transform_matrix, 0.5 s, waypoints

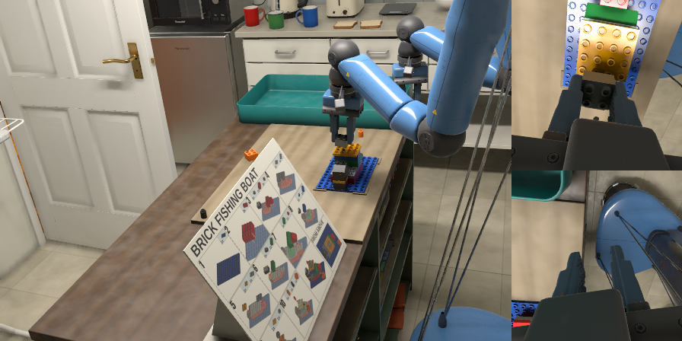R 279 -298 972, 0 0 -100, -96 -27 0, 30. L 407 -5 997, 7 -4 -100, -100 4 -7, 31. Base. Camera 45 1353 1657, 37 -81 -46, -93 -36 -11
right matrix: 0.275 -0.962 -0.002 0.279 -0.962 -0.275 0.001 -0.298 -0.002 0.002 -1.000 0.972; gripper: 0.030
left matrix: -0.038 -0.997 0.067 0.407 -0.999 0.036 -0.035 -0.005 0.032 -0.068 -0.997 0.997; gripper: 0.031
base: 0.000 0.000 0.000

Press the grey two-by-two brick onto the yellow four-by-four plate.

right matrix: 0.275 -0.962 -0.002 0.279 -0.962 -0.275 0.002 -0.297 -0.002 0.001 -1.000 0.972
left matrix: -0.006 -1.000 -0.001 0.404 -1.000 0.006 0.004 -0.033 -0.004 0.001 -1.000 0.979; gripper: 0.000
